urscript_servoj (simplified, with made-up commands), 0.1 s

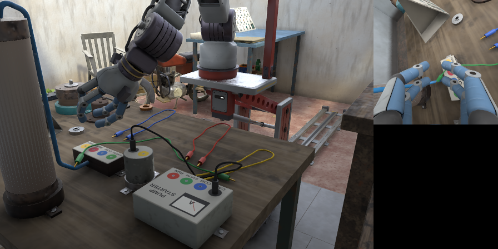R joints -21 51 77 -52 62 -104, 978 87 134, 29 -64 -71, -83 21 -52, 23, tips 18 -20 146, 18 20 147, -18 20 147, -18 -20 146. Torso joints 421. Camera 1405 703 395, -73 -57 -38, -61 80 -1
servoj([-0.3746, 0.8954, 1.3433, -0.9147, 1.0855, -1.8238])
rq_move(208)
set_thumb([0.018, -0.020, 0.146])
set_index([0.018, 0.020, 0.147])
set_middle([-0.018, 0.020, 0.147])
set_ring([-0.018, -0.020, 0.146])
set_torso([0.421])

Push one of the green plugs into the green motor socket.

servoj([-0.3287, 0.9058, 1.2738, -0.7527, 1.0865, -1.8638])
rq_move(207)
set_middle([-0.018, 0.020, 0.146])
